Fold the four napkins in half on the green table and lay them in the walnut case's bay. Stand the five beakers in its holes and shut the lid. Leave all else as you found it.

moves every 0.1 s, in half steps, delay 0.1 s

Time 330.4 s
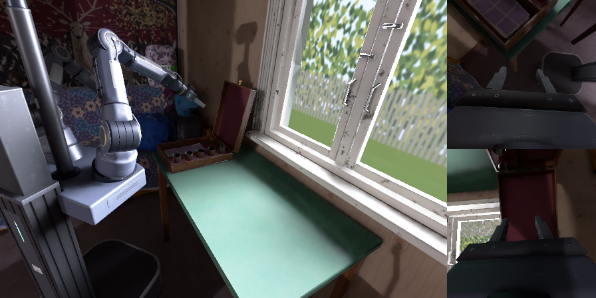C527 R475584553568562540450500586057e392513474 L380636558554582480466500406064e305532533

R524484514505500493500
R534478521507500490500
R543470529506500487500
R550464537509500484497
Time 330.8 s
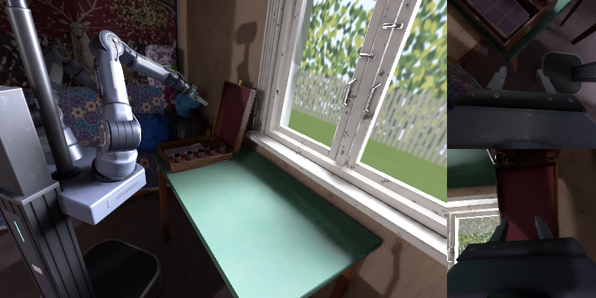C527 R480581556571558541450500586057e393515477 L380635558554582480466500406064e305532533

R557458541510500482500
R562456545511500481500
R563454546512500482497
R567454548512500482500
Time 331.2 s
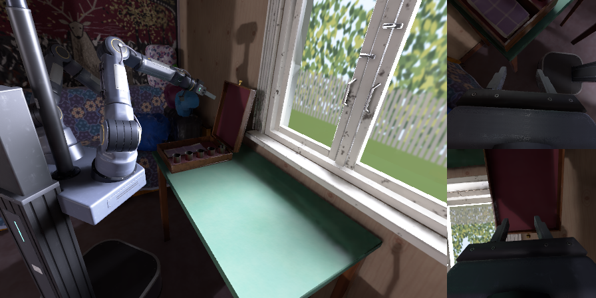C527 R492573566578545544450501587053e396522487 L380636558554582480466500406064e305532533

R567454548512500479500
R563456546511500481500
R557458544510500482500
R554460537511500483497
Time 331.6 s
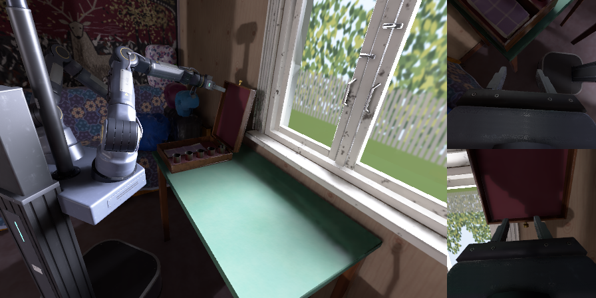C527 R504565576582532547450500587054e401528494 L380636558554582480466500406064e305532533

R546468532509500484500
R538472526506500487500
R528478519506500492500
R518486510505500493500
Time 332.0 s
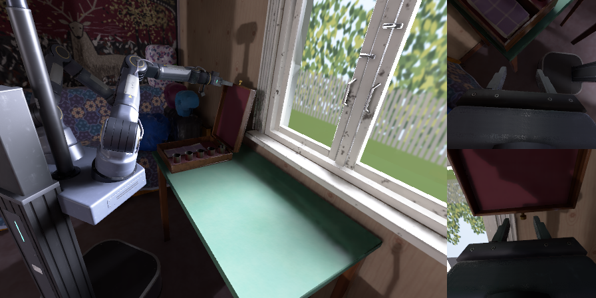C527 R514558583585521548451500587051e407536501 L380636558554582480466500406064e305532533

R508490503
R503496499
hold
hold
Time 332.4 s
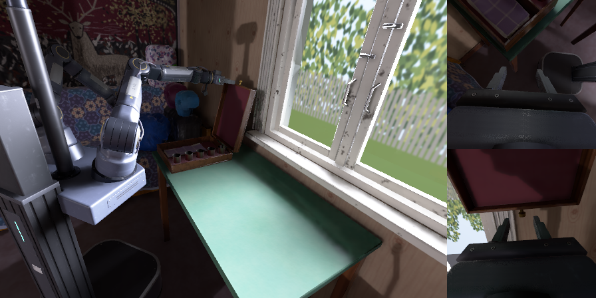C527 R516556585586517549451500587051e409538503 L380635558554582480466500406064e305532533

R504500501
R511498502500500500497
R520498506
R526498511
R533500515
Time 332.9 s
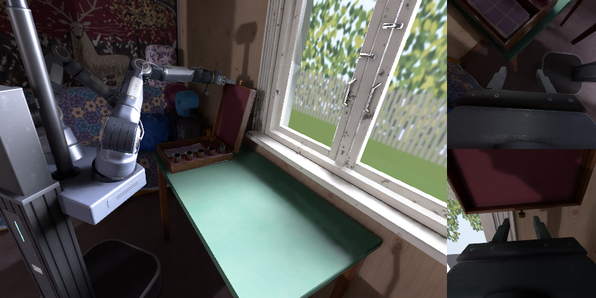C527 R518556586586517549451500587051e412539503 L380635558554582480466500406064e305532533

R535500517
R536498518500500500494
R536498518500500500492
R535498517
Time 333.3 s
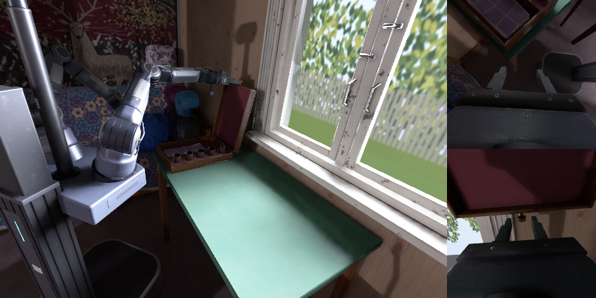C527 R525556590586517548451500587042e421542505 L380636558554582480466500406064e305532533

R530500513
R520500509
R514498505
R506498502
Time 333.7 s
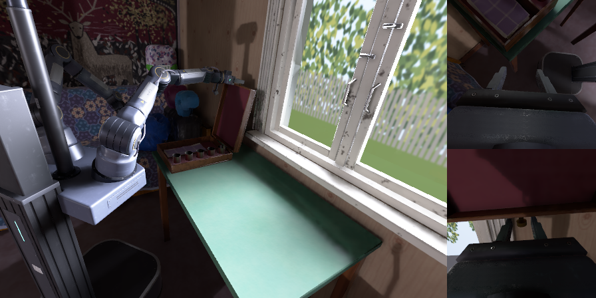C527 R531557594586517548451500587040e430546505 L380636558554582480466500406064e305532533

hold
hold
R499498497502500501461
hold
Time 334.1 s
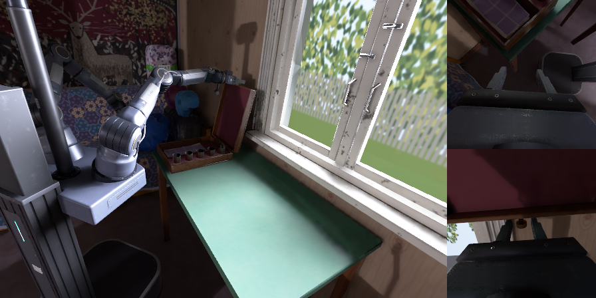C527 R532557595586518548451500587040e432547505 L380635558554582480466500406064e305532533

hold
R498498496
hold
hold
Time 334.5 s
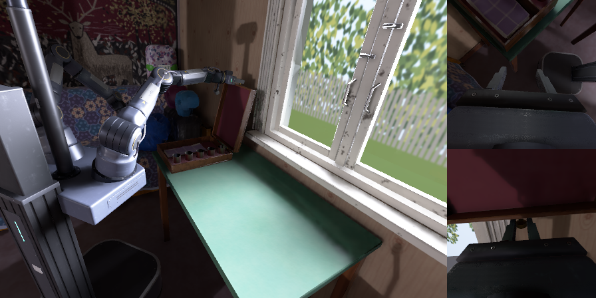C527 R532556595586518548451500587022e432547505 L380636558554582480466500406064e305532533

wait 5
R498496496
hold
hold
R487494491499500502500
R477492484498500503500
R468490480497500505500
R463490477495500507500
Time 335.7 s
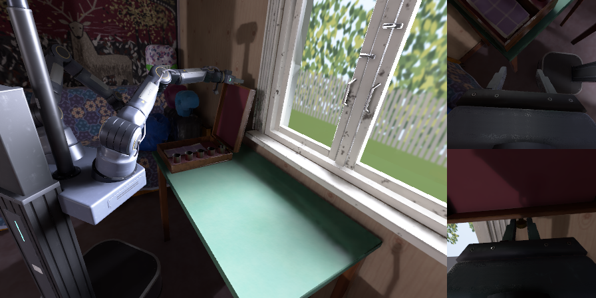C527 R530556593585519548451500587022e429544504 L380635558554582480466500406064e305532533

R456488475496500509500
R452490472496500509500
R445490467495500511500
R442492465493500510500
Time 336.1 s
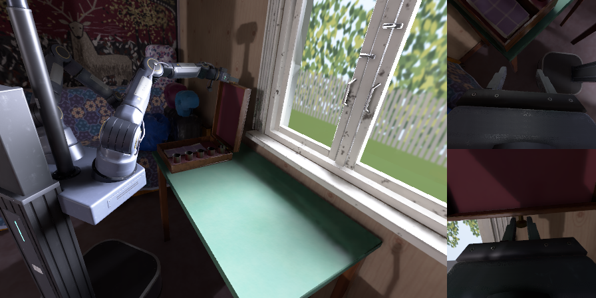C527 R522554589584525548451500587022e422535501 L380635558554582480466500406064e305532533

R436494463494500513500
R434496462494500513500
R432500461494500513500
R429502459494500513500
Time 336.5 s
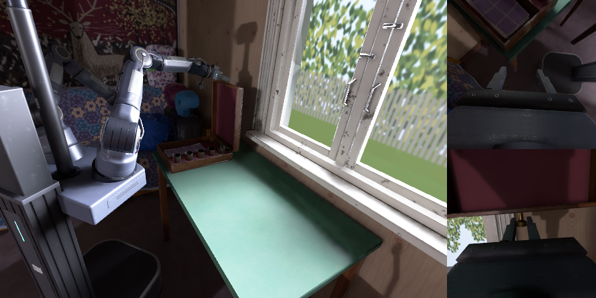C527 R510554582582534546451500587022e412526493 L380635558554582480466500406064e305532533

R427506458493500514500
R426510456493500514500
R427512458493500514500
R427516458493500514500
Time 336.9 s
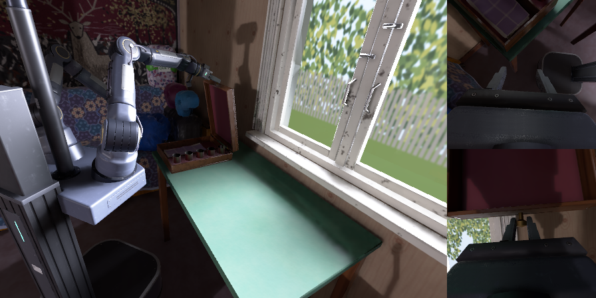C527 R493556572578544544451500587022e401516482 L380635558554582480466500406064e305532533

R429518459493500514500
R432520461493500514500
R434524462493500514500
R436526463493500514500
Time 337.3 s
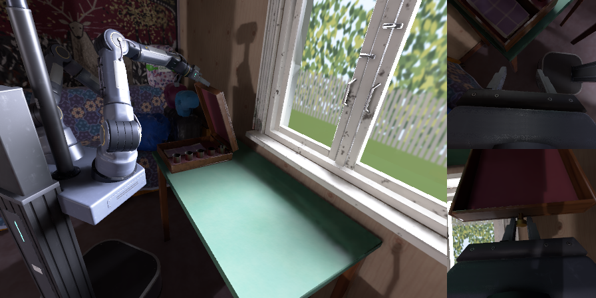C527 R481559565574553542451500587022e397512475 L380636558554582480466500406064e305532533

R440526464494500513500
R445526467492500512500
R448526469493500510500
R454524471495500511500
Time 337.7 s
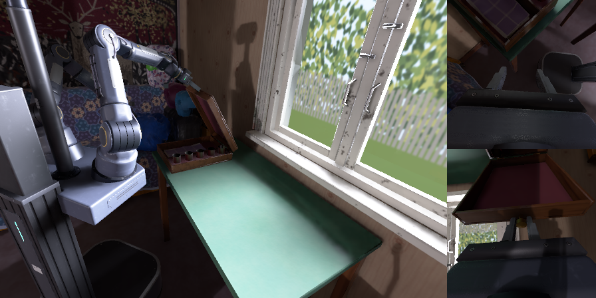C527 R469566558569561539451500587022e392510468 L380636558554582480466500406064e305532533

R459522475496500509500
R466520479495500507500
R471516482495500507500
R477512484
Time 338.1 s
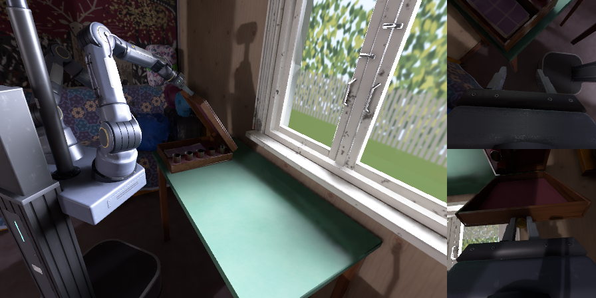C527 R460571553565566537451500587022e390508464 L380636558554582480466500406064e305532533

R485506490498500503500
hold
hold
hold
